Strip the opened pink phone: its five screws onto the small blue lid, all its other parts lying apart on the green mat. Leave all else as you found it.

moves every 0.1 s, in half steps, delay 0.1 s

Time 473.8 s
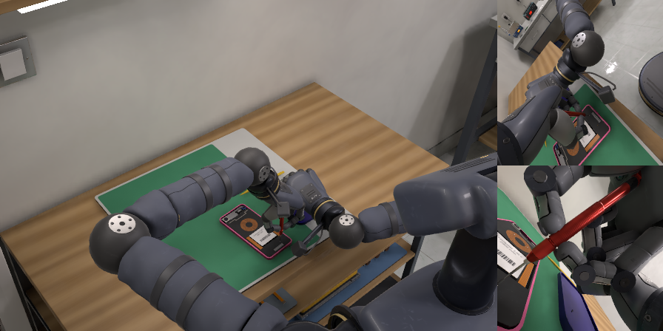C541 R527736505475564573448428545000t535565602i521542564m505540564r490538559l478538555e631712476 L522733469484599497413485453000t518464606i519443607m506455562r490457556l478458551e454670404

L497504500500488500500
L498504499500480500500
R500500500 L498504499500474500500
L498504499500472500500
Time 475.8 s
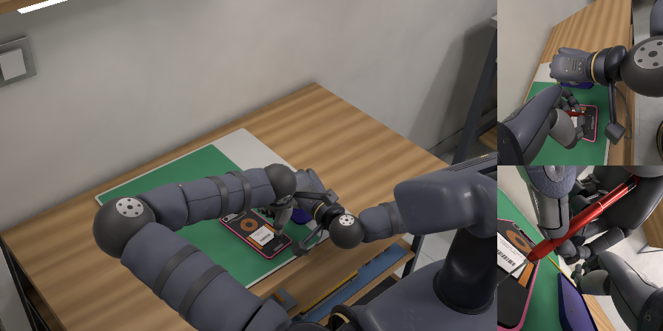C541 R527736505475564573448428545000t535565602i521542564m505540564r490538559l478538555e631712476 L522733468494599486487485402000t518464606i519444607m506455562r490457556l478458551e457662405

L501504498500486500500
L500504500500494500500
Lt500493497
hold
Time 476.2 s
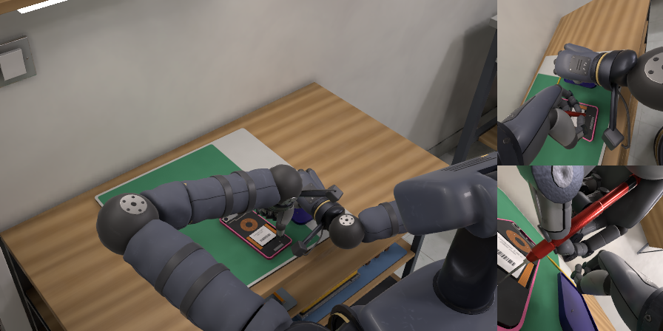C541 R527736505475564573448428545000t535565602i521542564m505540564r490538559l478538555e631712476 L522733468495599485498485401000t518464606i519443607m506455562r490457556l478458551e458662407

hold
hold
hold
L500504500499494502500
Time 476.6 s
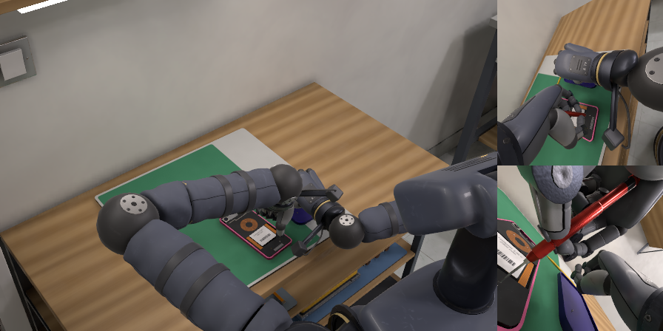C541 R527736505475564573448428545000t535565602i521542564m505540564r490538559l478538555e631712476 L522733468495599485498485401000t518464606i519443607m506455562r490457556l478458551e458662407

L498504499499486502500e509490508
L498504499500480500500
L498504499500474500500
L498504499500470500500
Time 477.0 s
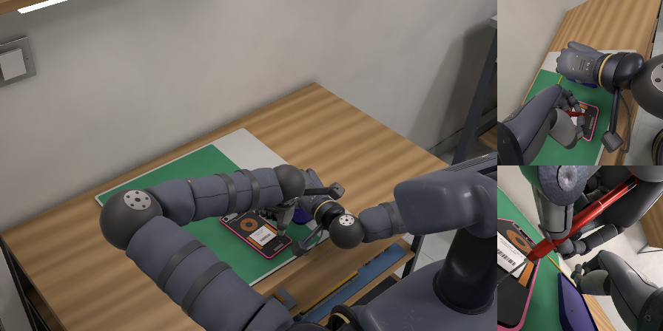C541 R527736505475564573448428545000t535565602i521542564m505540564r490538559l478538555e631712476 L522733468496599485507485401000t518464606i519443607m506455562r490457556l478458551e459661408

L501504498499470502500
L501504498499472502500
L500504500500472500500
L498504499500470500500
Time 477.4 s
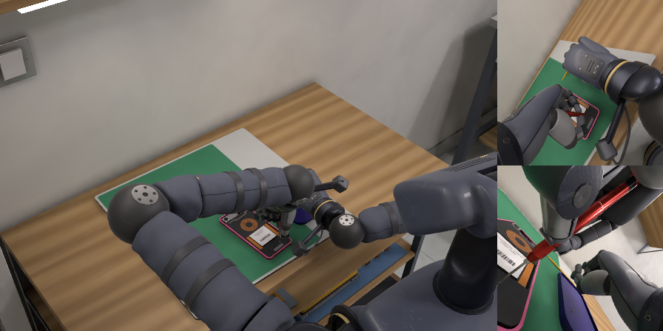C541 R527736505475564573448428545000t535565602i521542564m505540564r490538559l478538555e631712476 L522733468499599484528485405000t518464606i519443607m506455562r490457556l478458551e462660411

L498504499499470502500
L501504498499470502500
L501504498498470499500e518492515
L500504500498472499500
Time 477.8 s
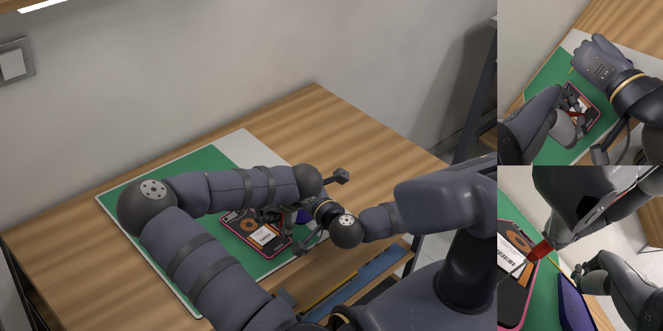C541 R527736505475564573448428545000t535565602i521542564m505540564r490538559l478538555e631712476 L522733468503599485548485414000t518464606i519444607m506455562r490457556l478458551e465661414

L498504499499472502500
L501504498499470502500
L501504498500470500500
L501504498500472500500
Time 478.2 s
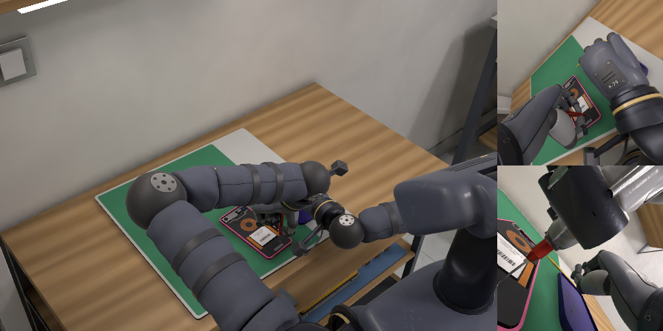C541 R527736505475564573448428545000t535565602i521542564m505540564r490538559l478538555e631712476 L522733468506599486566485426000t518464606i519443607m506455562r490457556l478458551e468659417

L501504498500472500500
L501504498497470500500
L501504498497470500500
L501504498500472500500
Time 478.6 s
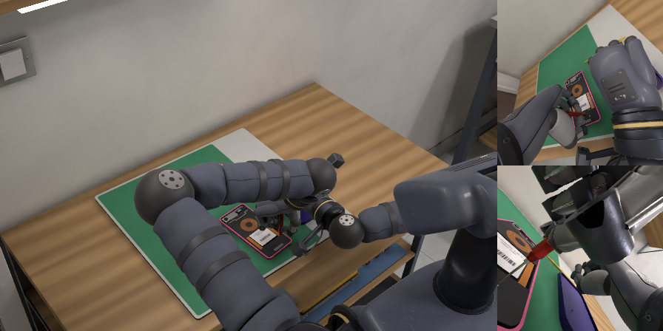C541 R527736505475564573448428545000t535565602i521542564m505540564r490538559l478538555e631712476 L522733467509599487580485442000t518464606i519443607m506455562r490457556l478458551e471660419

L501504498500472500500
L501504498500470500500
L501504498498470499500
L500504500497470500500e517498511
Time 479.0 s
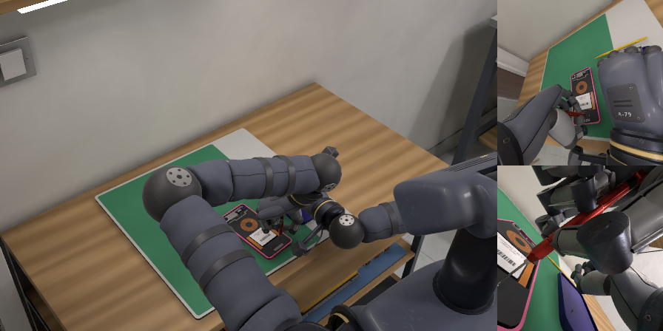C541 R527736505475564573448428545000t535565602i521542564m505540564r490538559l478538555e631712476 L523733467512599490591485461000t518464606i519443607m506455562r490457556l478458551e474661422

L501504498497472500500
L503504500500472500500
L501504498500470500500
L501504498500470500500
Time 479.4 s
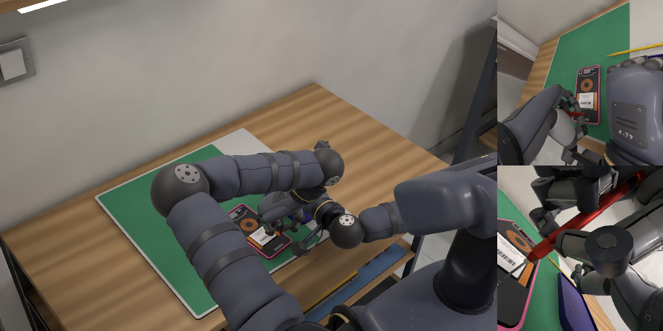C541 R527736505475564573448428545000t535565602i521542564m505540564r490538559l478538555e631712476 L523733467514599493597485481000t518464606i519443607m506455562r490457556l478458551e476661424

L503504500498472499500
L501504498497472500500
L501504498500472500500
L503504500500478500500
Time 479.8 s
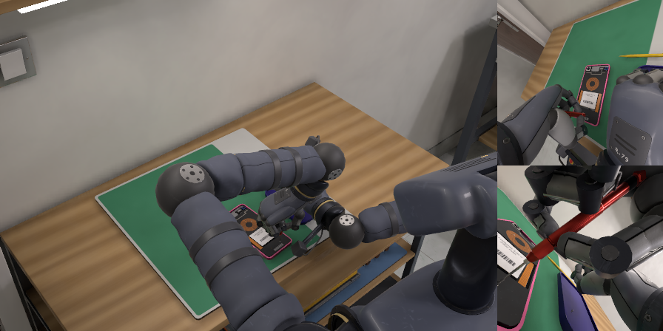C541 R527736505475564573448428545000t535565602i521542564m505540564r490538559l478538555e631712476 L523733467515599496599485505000t518464606i519443607m506455562r490457556l478458551e479663425

L502504501498486499500
L500504500498492499500
hold
hold
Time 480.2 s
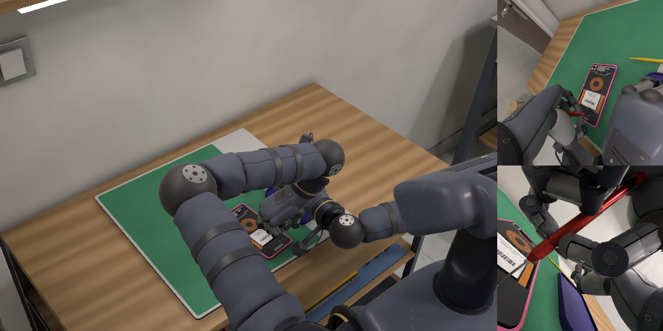C541 R527736505475564573448428545000t535565602i521542564m505540564r490538559l478538555e631712476 L523733467516599498598485515000t518464606i519443607m506455562r490457556l478458551e479663426

L500498500
L500494500500504500500
L500494500500516500500
L501494498500530500500e501472493
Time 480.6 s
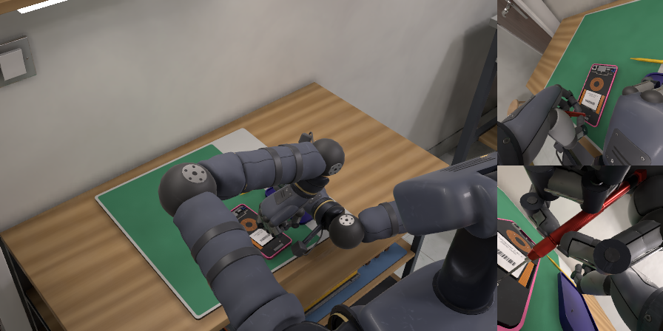C541 R527736505475564573448428545000t535565602i521542564m505540564r490538559l478538555e631712476 L523732468516599497598485514000t518464606i519443608m506455562r490457556l478458551e479663426

L501494498500552500500e496460486
L500494500500572500500
L497498500500586500500e470482473
L496500502500594500500e456500466
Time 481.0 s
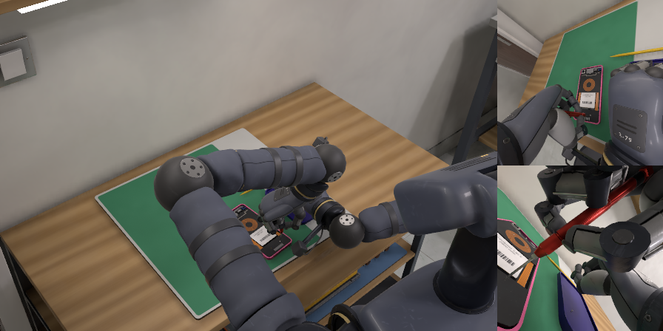C541 R527736505475564573448428545000t535565602i521542564m505540564r490538559l478538555e631712476 L523731467514599492596485477000t518464606i519443608m506455562r490457556l478458551e477657423

L497498503500596500500
L499500502500598500500
L500498503501598498500e450504454
L500500503501598498500
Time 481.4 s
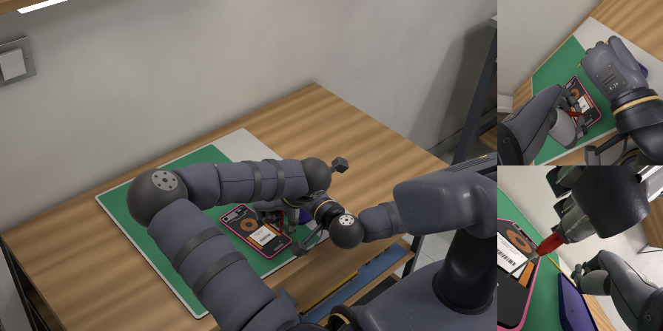C541 R527736505475564573448428545000t535565602i521542564m505540564r490538559l478538555e631712476 L522731468505599484557485419000t518464606i519443608m506455562r490457556l478458551e467658415

L500500503500598500500
L502500501500598500500e462518461
L500500503500594500500
L500500500500592500500
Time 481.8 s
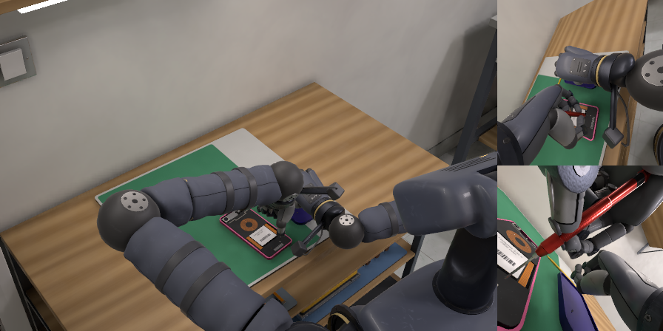C541 R527736505475564573448428545000t535565602i521542564m505540564r490538559l478538555e631712476 L522731468493599485487484402000t518464606i519443608m506455562r490457556l478458551e458661406

L502500501501590498500
L502500501501586498500
L502500501500588500500
L502500501500592500500
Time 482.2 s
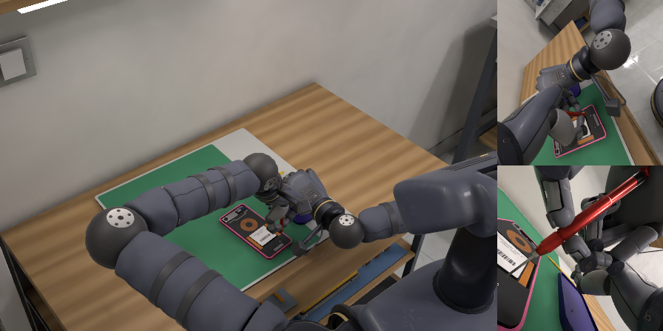C541 R527736505475564573448428545000t535565602i521542564m505540564r490538559l478538555e631712476 L522731469486599493429485431000t518464606i519443608m506455562r490457556l478458551e454666402

L503500500500590500500
L503500500500580500500
L503500500500566500500
L501502498500548500500
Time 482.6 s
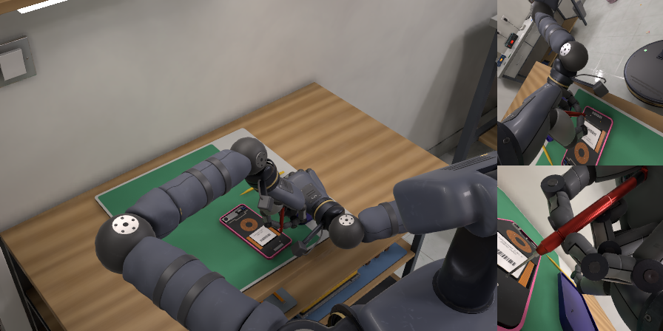C541 R527736505475564573448428545000t535565602i521542564m505540564r490538559l478538555e631712476 L523731469485599503402485488000t518464606i519443608m506455562r490457556l478458551e456674407

L501502498500528500500
L500504500500512500500
hold
L500502500
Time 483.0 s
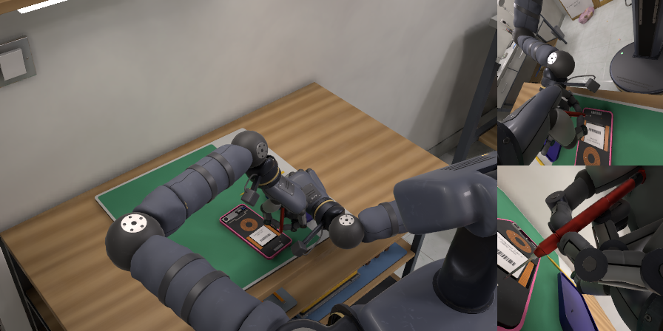C541 R527736505475564573448428545000t535565602i521542564m505540564r490538559l478538555e631712476 L523732469486599506402485512000t518464606i519443608m506455562r490457556l478458551e459677410

L500502500500496500500
L500502500500492500500
L500500500500492500500
L500500500502494501500
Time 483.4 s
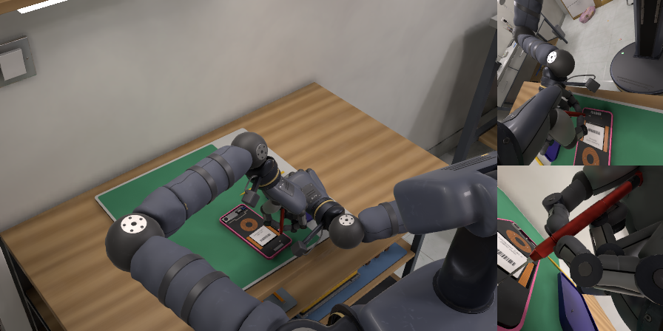C541 R527736505475564573448428545000t535565602i521542564m505540564r490538559l478538555e631712476 L523732469486599506402485510000t518464606i519443608m506455562r490457556l478458551e459677410

L500500500502494501500
hold
hold
hold
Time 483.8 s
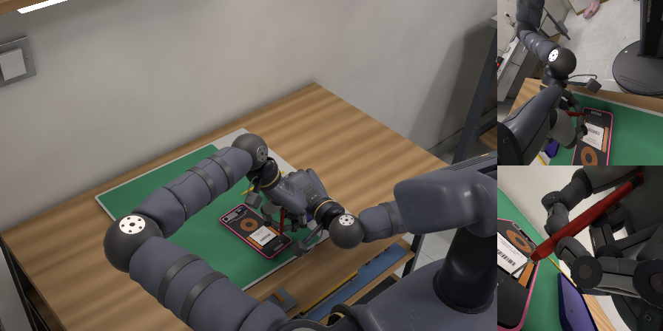C541 R527736505475564573448428545000t535565602i521542564m505540564r490538559l478538555e631712476 L523732469485599506401485506000t518464606i519443608m506455562r490457556l478458551e458677410

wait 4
L498500499500498500500e502490501
L500502500500496500500e500494500
L500500500500494500500e500500500
L500500500500494500500e497498495
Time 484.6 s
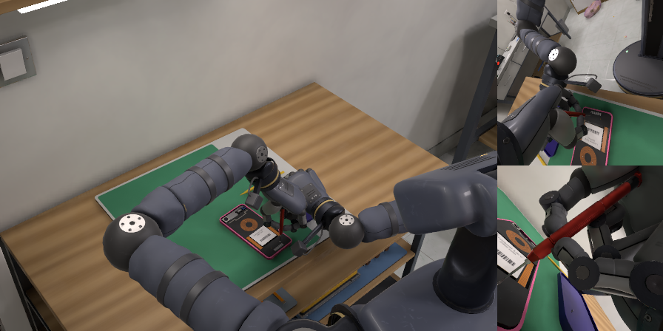C541 R527736505475564573448428545000t535565602i521542564m505540564r490538559l478538555e631712476 L523733469485599505401485504000t518464606i519443608m506455562r490457556l478458551e458676409

L500500500500492500500
L500502500500492500500
L500502500500490500500
L498502499500488500500
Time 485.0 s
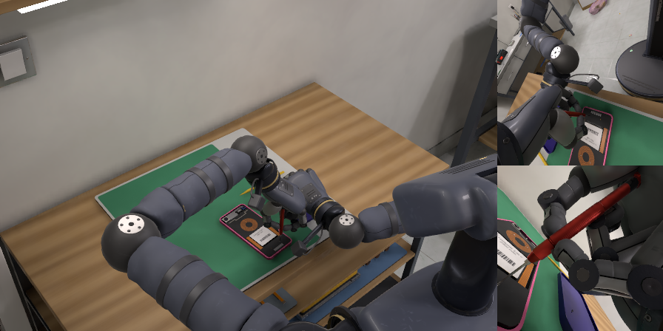C541 R527736505475564573448428545000t535565602i521542564m505540564r490538559l478538555e631713476 L523733469485599505401485498000t518464606i519443608m506455562r490457556l478458551e458676409

L498504499500488500500
L500504500500486500500
L499504502500484500500
L497504500500484500500
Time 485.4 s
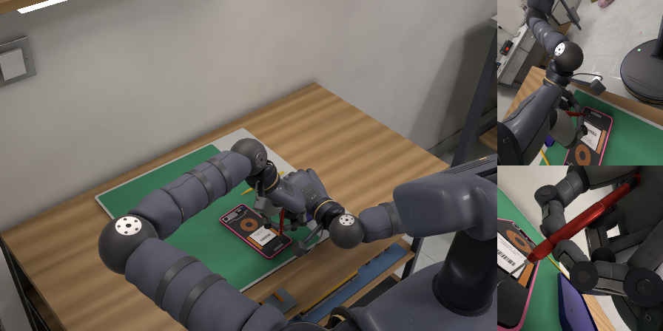C541 R527736505475564573448428545000t535565602i521542564m505540564r490538559l478538555e631712476 L523733469485599503402485487000t518464606i519443607m506455562r490457556l478458551e457675407

L497504500500480500500
L497504500500478500500
L500504500500476500500
L500504500499476502500
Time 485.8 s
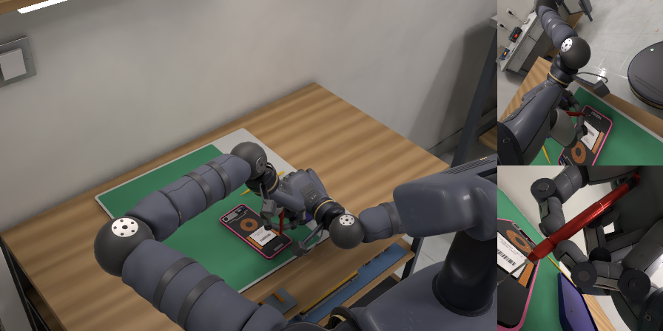C541 R527736505475564573448428545000t535565602i521542564m505540564r490538559l478538555e631713476 L523733469485599501405485473000t518464606i519443607m506455562r490457556l478458551e455674406

L497504500500476500500e498486496
L497504500500476500500
L498504499500480500500
L500502500500488500500
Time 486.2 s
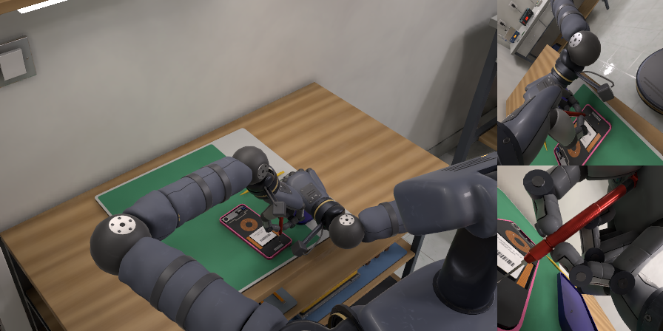C541 R527736505475564573448428545000t535565602i521542564m505540564r490538559l478538555e631712476 L522733469484599498411485456000t518464606i519443608m506455562r490457556l478458551e455672404

hold
L501502498500498500500i500504498
Lt500494497
L500500500m500500501
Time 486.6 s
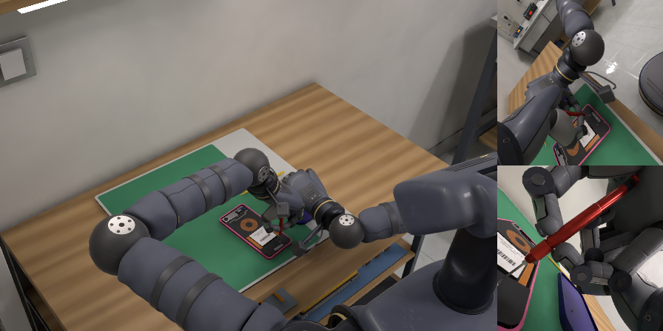C541 R527736505475564573448428545000t535565602i521542564m505540564r490538559l478538555e631712476 L522733469485599497413485453000t517464606i519443608m506455562r490457556l478458551e454671404

hold
hold
hold
L500496500
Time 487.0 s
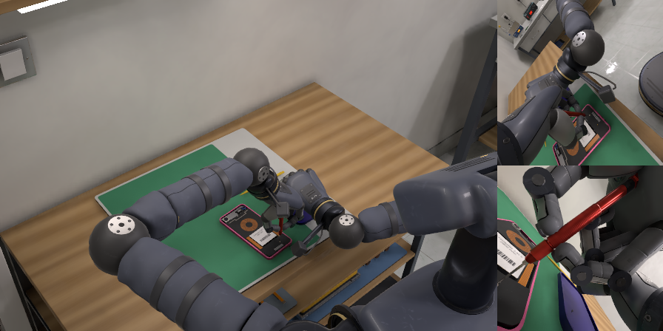C541 R527736505475564573448428545000t535565602i521542564m505540564r490538559l478538555e631712476 L522733469485599497413485453000t517464606i518443608m506455563r490457556l478458551e454671404

L500494500500502500500
L501492498500512500500
L503492497502524501500
L504494498502540501500
